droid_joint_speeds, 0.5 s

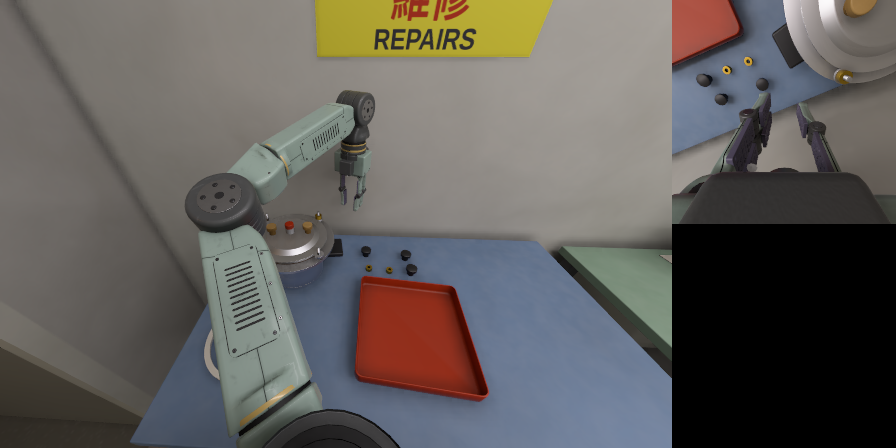R joints -31 110 81 72 73 104 -14, 804 -75 213, 0 0 -100, 51 86 0, 33. Torso joints 619. Base. Camera 242 -4 562, 79 -4 -61, -5 -100 0

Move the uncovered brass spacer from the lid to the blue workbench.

[-0.21, -0.08, 0.00, -0.11, 0.10, 0.01, 0.77, 0.72, 0.000, 0.000, 0.000, 0.000]
